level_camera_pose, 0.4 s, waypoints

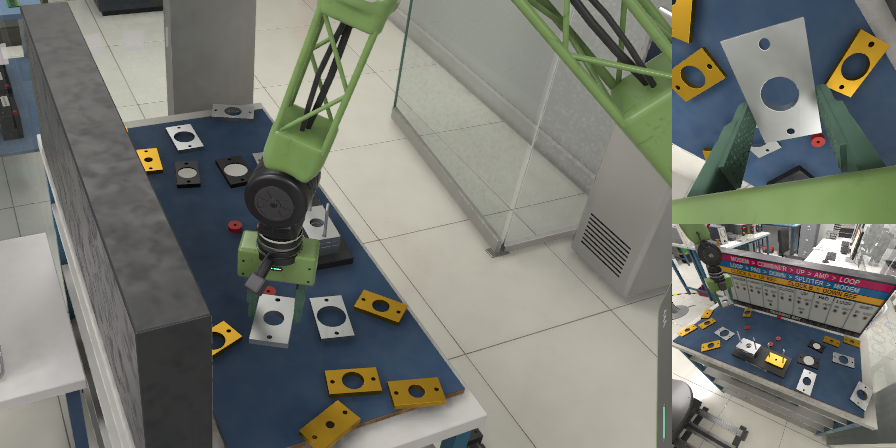R -14 852 856, 0 100 0, -100 0 9, 58. Base. Camera 973, 6 62 79, 100 -9 0
R496713464500600500400500509058 B500500500

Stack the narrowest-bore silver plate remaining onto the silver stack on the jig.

R497707500499600500401499490048
